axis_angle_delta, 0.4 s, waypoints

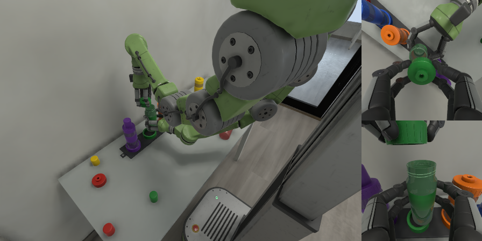R 554 38 894, 98 -1 -18, -1 -100 -1, 50, tips 18 -32 146, 18 33 146, -18 33 146, -18 -33 146. L 566 56 999, -1 1 -100, -63 77 1, 39, tips 20 27 146, 18 -28 146, -18 -27 146, -18 27 146. Base. Camera 16 468 1507, 45 -57 -69, -77 -64 2

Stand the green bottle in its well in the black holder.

right position: 1.3 1.1 0.0; rotation: 0.16 0.68 0.72 0.3; gripper: 3.5; thumb: 0.0 2.7 -0.9; index: 0.0 -4.0 -1.6; middle: 0.0 -4.0 -1.6; ring: 0.0 3.9 -1.6
left position: 0.6 -0.6 0.4; rotation: -0.31 -0.61 0.73 0.5; gripper: 2.5; thumb: -0.1 -2.5 -1.0; index: 0.1 3.8 -1.6; middle: 0.1 3.6 -1.6; ring: 0.1 -3.6 -1.6
base: 0.0 0.0 0.0
